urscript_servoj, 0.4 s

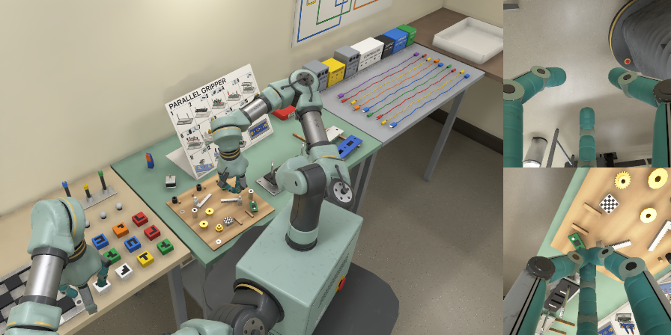R joints 120 48 -108 129 -103 107 -124, 350 -227 160, -9 -10 -99, 97 -24 -6, 0, tips 0 -4 146, 5 4 147, -6 4 146. L joints 140 61 -108 116 -105 131 -83, 353 323 298, 0 0 -100, 0 -100 0, 50, tips 0 33 147, 29 -16 147, -29 -17 146. Torso joints 280. Base. Camera -193 564 1130, 39 -63 -67, -84 -55 3
servoj([2.0858, 0.8329, -1.8878, 2.2561, -1.7895, 1.8592, -2.1590]) # right
rq_move(255) # right
set_thumb([0.000, -0.004, 0.146]) # right
set_index([0.005, 0.004, 0.147]) # right
set_middle([-0.006, 0.004, 0.146]) # right
servoj([2.4448, 1.0712, -1.8782, 2.0195, -1.8336, 2.2888, -1.4479]) # left
rq_move(165) # left
set_thumb([0.000, 0.033, 0.147]) # left
set_index([0.029, -0.016, 0.147]) # left
set_middle([-0.029, -0.017, 0.146]) # left
set_torso([0.280])
set_base([0.000, 0.000, 0.0000])

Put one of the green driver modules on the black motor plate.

servoj([2.0856, 0.8797, -1.9101, 2.1888, -1.8280, 1.8791, -2.0389]) # right
set_thumb([0.000, -0.008, 0.142]) # right
set_index([0.001, 0.001, 0.138]) # right
set_middle([-0.003, 0.002, 0.138]) # right
servoj([2.4446, 1.0701, -1.8778, 2.0196, -1.8333, 2.2887, -1.4468]) # left
rq_move(164) # left
set_base([0.000, 0.000, -0.0002])
